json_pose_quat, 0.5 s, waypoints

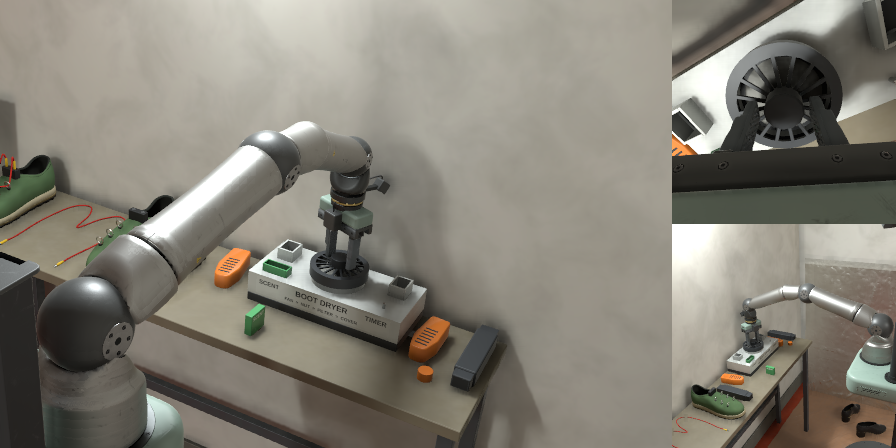R 753 -37 124, 0 0 -100, -38 -92 0, 51. Base. Camera -631 -595 975, 82 34 -46, 43 -90 10
{"arm": {"position": [0.753, -0.037, 0.124], "rotation": [0.001, 0.981, -0.195, 0.001], "gripper": 0.051}, "base": [0.000, 0.000, 0.000]}

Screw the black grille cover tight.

{"arm": {"position": [0.753, -0.038, 0.124], "rotation": [0.000, 0.937, 0.349, 0.002]}}
